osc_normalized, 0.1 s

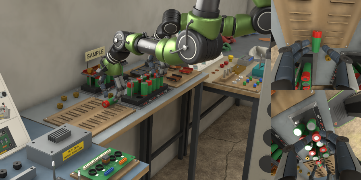R 380 -175 942, -1 1 -100, -89 46 1, 17, tips 0 -17 144, 12 16 146, -12 17 147. L 486 32 897, 0 0 -100, 98 -21 0, 34, tips 0 26 146, 12 -25 147, -12 -25 146. Base. Camera -150 1258 1463, 37 -85 -37, -91 -41 2

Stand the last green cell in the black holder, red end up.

[-0.001, -0.001, -0.009, 0.000, 0.000, 0.000, 0.96, 0.000, 0.000, 0.000, 0.000, 0.000, 0.000, 0.000, 0.000, 0.000, -0.001, 0.001, -0.014, 0.000, 0.000, 0.000, 0.46, 0.000, 0.000, 0.000, 0.000, 0.000, 0.000, 0.000, 0.000, 0.000, 0.000, 0.000, 0.000]
